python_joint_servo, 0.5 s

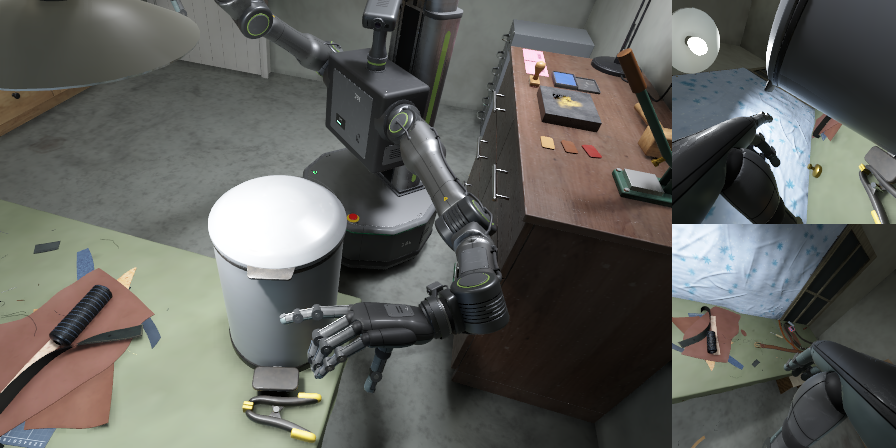R joints 123 9 32 14 -114 25, 709 21 531, 0 0 -100, 100 0 0, 114, tips 18 -13 147, 25 124 148, 5 125 149, -15 125 145, -33 123 122. L joints 42 83 40 115 -69 -79, 652 837 245, 63 8 -77, -68 52 -51, 114, tips 15 13 147, 32 -170 116, 5 -92 149, -15 -91 145, -31 -99 131. Torso joints 138. Camera 846 1104 856, -39 -62 -68, -88 48 6
right.servo_j([2.141, 0.157, 0.567, 0.244, -1.993, 0.433])
right.gripper.move(0.114)
right.move_thumb(0.018, -0.013, 0.147)
right.move_index(0.025, 0.124, 0.148)
right.move_middle(0.005, 0.125, 0.149)
right.move_ring(-0.015, 0.125, 0.145)
right.move_little(-0.033, 0.123, 0.122)
left.servo_j([0.740, 1.445, 0.701, 2.001, -1.202, -1.384])
left.gripper.move(0.114)
left.move_thumb(0.015, 0.013, 0.147)
left.move_index(0.032, -0.170, 0.116)
left.move_middle(0.005, -0.092, 0.149)
left.move_ring(-0.015, -0.091, 0.145)
left.move_little(-0.031, -0.099, 0.131)
torso.move(0.138)

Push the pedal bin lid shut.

right.servo_j([2.142, 0.157, 0.565, 0.244, -1.992, 0.433])
left.servo_j([0.786, 1.454, 0.622, 1.855, -1.169, -1.374])
left.move_thumb(0.016, 0.013, 0.147)
left.move_index(0.032, -0.171, 0.116)
left.move_middle(0.005, -0.091, 0.149)
left.move_ring(-0.015, -0.090, 0.145)
